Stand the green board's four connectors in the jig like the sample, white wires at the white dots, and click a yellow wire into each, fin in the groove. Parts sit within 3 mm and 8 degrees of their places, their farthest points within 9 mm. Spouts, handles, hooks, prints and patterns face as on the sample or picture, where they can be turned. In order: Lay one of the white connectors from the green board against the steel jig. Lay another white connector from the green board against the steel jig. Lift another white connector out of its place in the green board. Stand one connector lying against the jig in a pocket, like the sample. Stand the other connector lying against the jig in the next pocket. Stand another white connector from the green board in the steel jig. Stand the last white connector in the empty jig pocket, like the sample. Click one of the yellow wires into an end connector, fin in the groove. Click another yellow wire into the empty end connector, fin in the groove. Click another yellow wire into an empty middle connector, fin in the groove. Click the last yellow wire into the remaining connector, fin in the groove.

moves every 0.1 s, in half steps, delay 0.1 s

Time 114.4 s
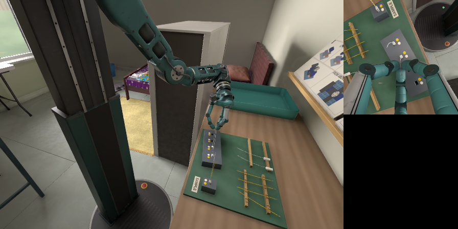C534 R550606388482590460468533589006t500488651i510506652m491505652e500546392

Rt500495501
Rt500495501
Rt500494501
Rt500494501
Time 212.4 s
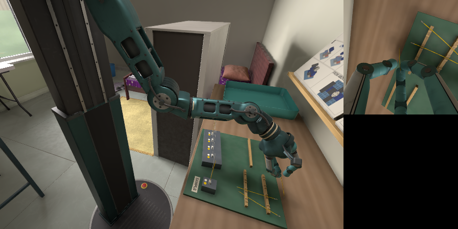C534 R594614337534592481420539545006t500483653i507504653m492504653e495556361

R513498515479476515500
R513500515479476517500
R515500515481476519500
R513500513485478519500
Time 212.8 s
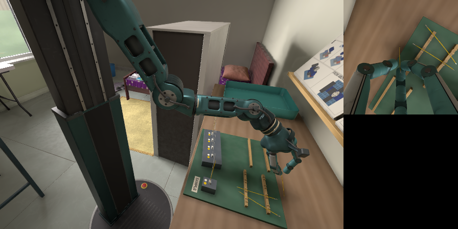C534 R596614339529592474411536528006t500484653i507504653m492504653e499554363

R508498506491486511500
hold
hold
hold
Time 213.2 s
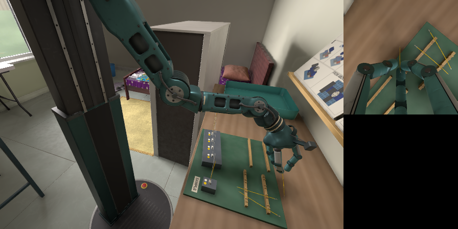C534 R598614341523592468405528513006t500484653i507504653m492504653e503551364

hold
R500500500498492504500t500503500i497498500m503498500
R500500500496486506500t500505500m504498500
R500500500t500505500
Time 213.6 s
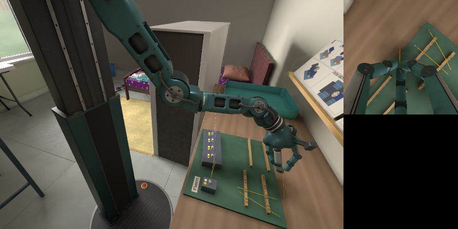C534 R598614341523592468404527511005t500485653i507504653m493504653e503551363

Rt500505500
Rt500501499i498499499m502499499
Rt500504498i493496496m507496496
Rt500507496i489494493m511494493
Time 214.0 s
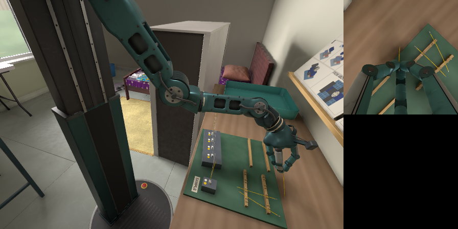C534 R598614341523592468404526507000t500489653i505503653m495503653e503551363

Rt500508496
Rt500508496i490494494
Rm510494493
R500498500
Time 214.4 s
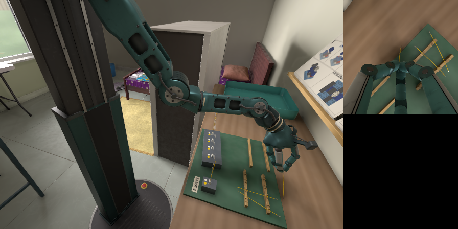C534 R598614341523592468404526507000t500489652i503502652m496502653e503551363

R500490500e500492500
R500478500e500478500
R500472500t500505498i493496496m508496496e500472500
R500480500e500478500
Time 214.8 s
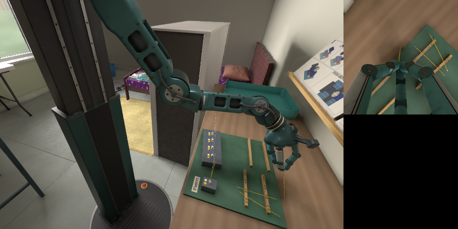C534 R598613341523592468404526507000t500489652i503502652m496502652e503549363

Re500490500
hold
hold
R473470516504508500500
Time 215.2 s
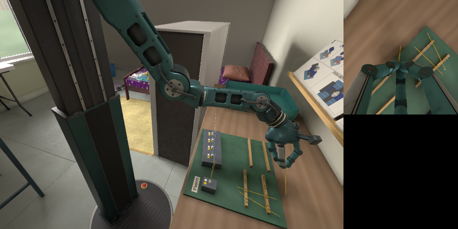C534 R598609341523592468404526507000t500489653i503502652m496502653e503546363

R444442531506518500500i493496496
R422444543508526500500
R415458547510530499500t500506497i492496495m508495495
R419468545510532499500m509495494
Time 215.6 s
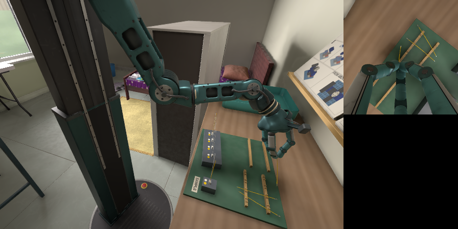C534 R588601347520593469405526519000t500489653i503502653m496502653e493552366

R428474538510534499500t500507496i491495494
R444482529512538499500t500507497
R455486523514542499500
R457486523514544499500t500506497
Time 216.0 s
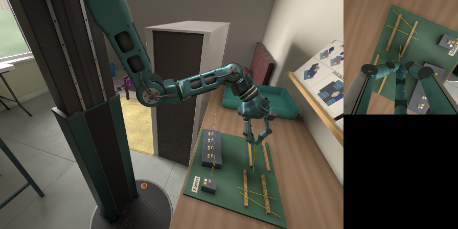C534 R573595355515595472412526540000t500489652i503502652m496502653e484555369

R457488523514544499500
R455488521514544499500
R455486521516544499500
R455488521516544499500
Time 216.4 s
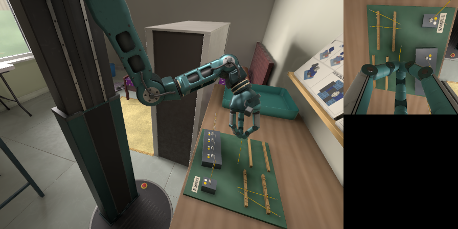C534 R562592360508598480433520572000t500489652i503502652m496502653e483556370

R455488521514544499500
R455488521514544499500
R455488521514542499500
R459492520514540499500
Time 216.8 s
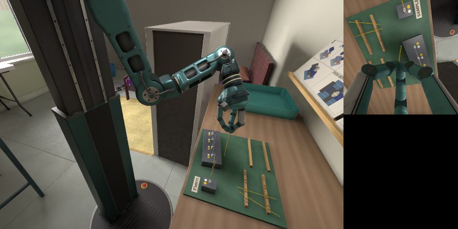C534 R552590365505599489461512591000t500489652i503502652m496502653e482556371

R467498518512536499500
R479510513508522500500
R491522511
R496518506500500502500
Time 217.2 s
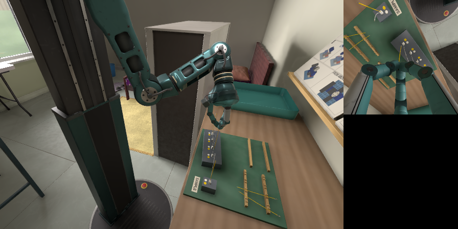C534 R545589369505600497485504599000t500489652i503502652m496502653e481556371

hold
hold
hold
R500514500500500498500
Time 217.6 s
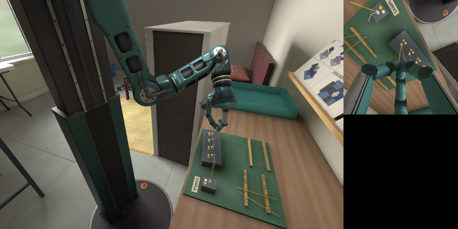C534 R545592370504600497485504599000t500489652i503502652m496502653e480556372

R500526500500502496500
R500526500502504496500
R500518500t500505498i493496496m508495495
R500510500t500504498i495497497m507496496
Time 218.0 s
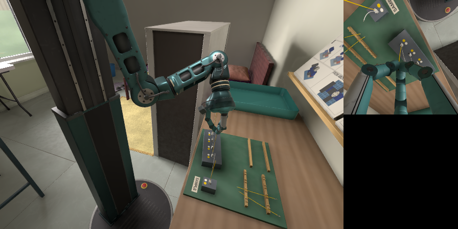C534 R545596370506600497487504599000t500489652i503502652m496502653e478557371

R500504500
hold
hold
R500500498
R500502496
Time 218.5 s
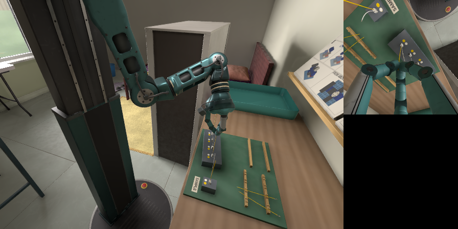C534 R545597370506600497487504599000t500489652i503502652m496502653e478557371

hold
hold
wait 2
R500502502
hold
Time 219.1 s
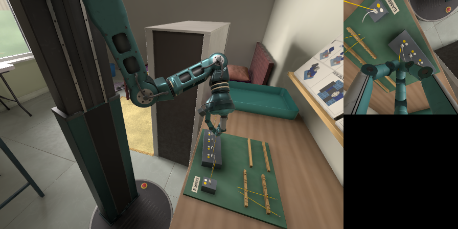C534 R545597370506600497487504599000t500489652i503502652m496502653e478557371

R500502502
R500502500
R500504500
R500506500
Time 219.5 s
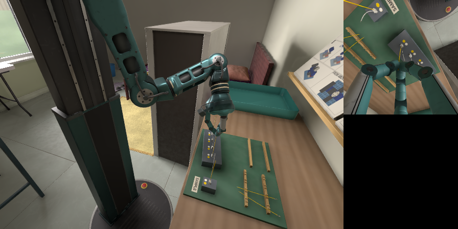C534 R545598370506600497487504599000t500489652i503502652m496502653e478557371

R500506500
R500504500
hold
hold
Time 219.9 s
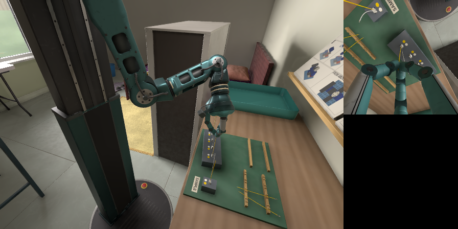C534 R545599370506600497487504599000t500489652i503502652m496502653e478557371

hold
hold
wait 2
R500502500t500505498i493496496m508495495
R500506500i492496495
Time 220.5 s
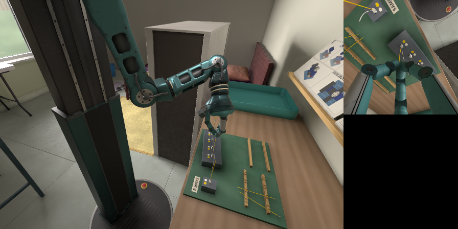C534 R545599370506600497487504599000t500489652i503502652m496502653e477557371

R500510500t500506497
R500512500m509495495
R500512498
R500512498
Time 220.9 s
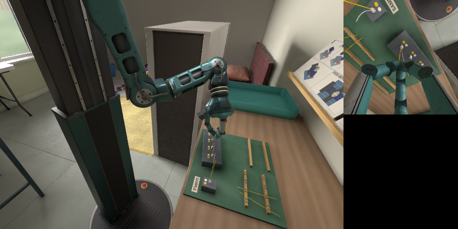C534 R545601370506600497487504599000t500489652i503502652m496502653e477557371

R500512500t500505498
R500508500
hold
hold
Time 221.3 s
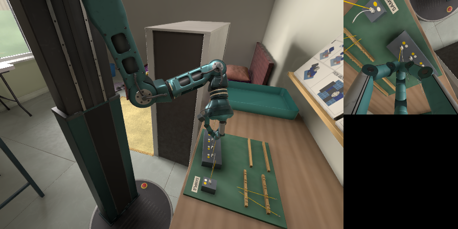C534 R545603370506600497487504599000t500491652i503502652m494504654e477557370

Rt500497499i503501500m498501500
Ri503501500
Rt500497499m497501500
R500500500t500496500i503501500m497501500
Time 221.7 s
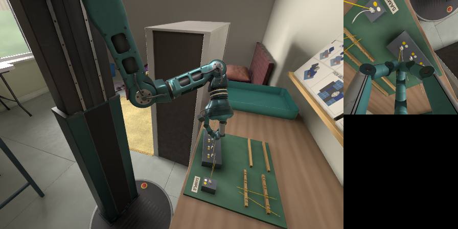C534 R545603370506600497487504599002t500488651i504503651m491505655e477557370

Rt500495501m497502500
Rt500494501i503502500
Rt500494501i503502501m497502500
Rt500494501i504502501
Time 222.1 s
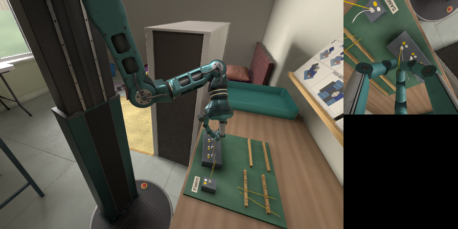C534 R545603370506600497487504599008t500484652i506504651m488507655e477557370

Rt500493501m498501500
Rt500493501m499500499
Rt500493501
Rt500493501
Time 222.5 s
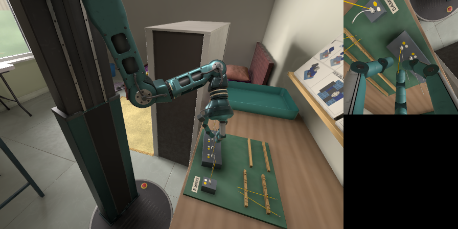C534 R545603370506600497487504599018t500475653i510506652m486508655e477557370

R500494500500498500500t500478501m501499499
R498468500498486500500t500478500
R500448496496474500500t500479499
R519478475494464498500t500486498
